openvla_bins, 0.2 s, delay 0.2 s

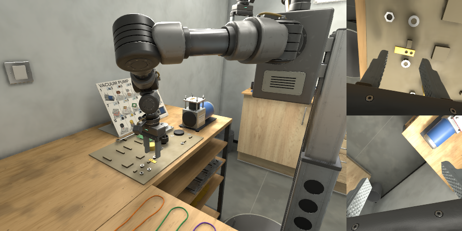R 376 -482 1078, -1 94 34, -91 13 -39, 110. L -83 146 765, 1 94 34, -76 -22 61, 50. Base. Camera 444, 0 -94 -34

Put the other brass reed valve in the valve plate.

128 128 128 128 128 128 255 128 128 128 128 128 128 116 128 128 128
